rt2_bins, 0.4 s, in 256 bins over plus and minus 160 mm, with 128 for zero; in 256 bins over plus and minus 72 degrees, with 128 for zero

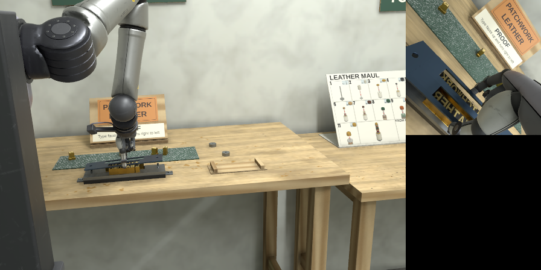R 368 -229 49, 1 1 -100, 100 0 1, 34, tips 14 7 105, 13 70 106, 6 37 53, -9 37 47. Base. Camera -750 -312 435, 95 -12 -28, -14 -99 -3

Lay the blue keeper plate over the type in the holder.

0 128 128 127 128 128 128 194 128 128 128 128 128 128 128 128 128 128 128 128 128 128 128
